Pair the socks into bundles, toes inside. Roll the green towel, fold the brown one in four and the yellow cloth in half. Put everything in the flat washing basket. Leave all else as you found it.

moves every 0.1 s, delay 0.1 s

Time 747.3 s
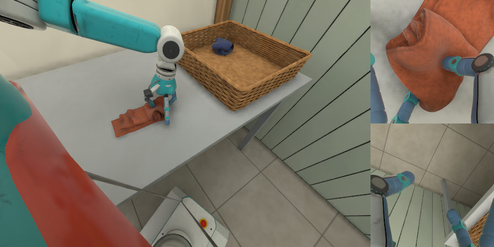C554 R595531263500600500474500597060t500463624i596500609m500536623r408500612e626473197 L476591337475596491410473467014t500517617i590500614m500490614r408500611e423513328 E537554

L498499499499500502500t500500502i500500501m500497504r501500501
L497499499499500502500t500507504i505500496m500489507r497500498
L497499498499500502500t500510504i508500493m500483508r495500496
L497500498499500502500t500507504i506500495m500486507r495500496
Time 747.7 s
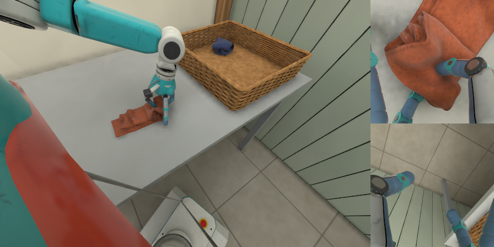C554 R595531263500600500474500597060t500463624i596500609m500536623r408500612e626473197 L475591336472596490410471467016t500517619i589500615m500488617r409500612e424513328 E537554

L497500498499500503500t500529504m500505499r498500498
L497499499499500503500t500520503i497500502m500523489r504500503
L497499499499500503500t500501498i495500504m500535477r505500504
L497499499499500503500t500485495i495500504m500528481r505500504
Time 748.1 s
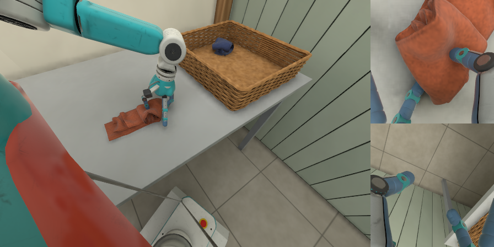C554 R595531263500600500474500597060t500463624i596500609m500536623r408500612e626473197 L474591336469594488412467468042t500541625i594500610m500486619r406500610e425513328 E537554

L497499499499500504500t500477491i495500504m500523488r505500504
L498499499499500505500t500483493i494500504m500513499r506500504
L498499499498500505500t500487495i494500504m500510502r506500504
L498499498498500505500t500485494i494500504m500512503r506500504
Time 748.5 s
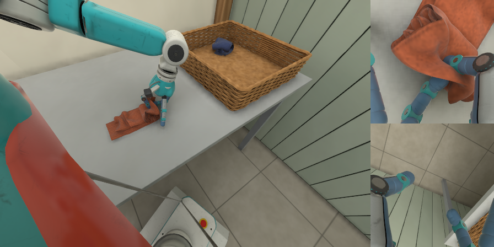C554 R595531263500600500474500597060t500463624i596500609m500536623r408500612e626473197 L473591335463592487414461468000t500527621i588500615m500515604r412500615e427513328 E537554

L498500498498500507500t500483492i494500503m500511501r506500503
L497500499497500508500t500480490i495500503m500509498r506500503
L498499499496500510500t500476488i496500502m500506494r506500503
L498499499497500511500i496500502m500505494r505500503
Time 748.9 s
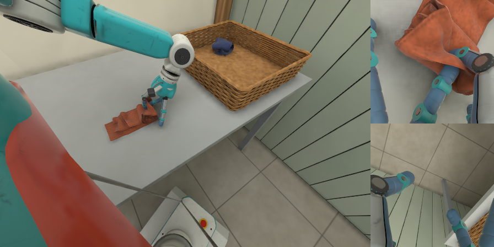C554 R595531263500600500474500597060t500463624i596500609m500536623r408500612e626473197 L471591335452586482419449470000t500534624i580500620m500528606r420500620e434514328 E537554

L499499499498500507500
Li497500501m500504495
hold
Lm500504496
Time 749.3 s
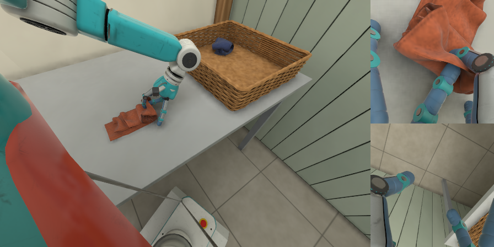C554 R595531263500600500474500597060t500463624i596500609m500536623r408500612e626473197 L471592335445581480424442472000t500534624i576500621m500529605r424500622e438515328 E537554

hold
hold
hold
Lm500503496
